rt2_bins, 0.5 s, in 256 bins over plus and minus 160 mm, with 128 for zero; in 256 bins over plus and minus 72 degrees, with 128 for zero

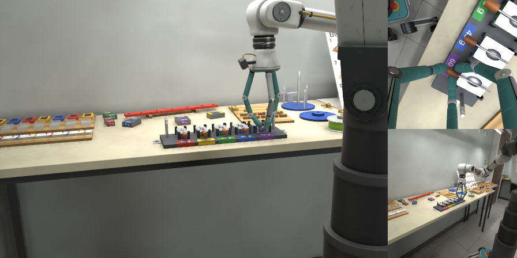R 362 -281 44, -4 3 -100, 75 -66 -5, 12, tips 0 -15 199, 10 5 200, -10 5 201. Base. Camera -183 697 342, 61 -75 -27, -78 -63 -3

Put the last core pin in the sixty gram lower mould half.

0 128 128 123 128 128 128 255 128 128 128 128 128 128 128 128 128 128 128 128
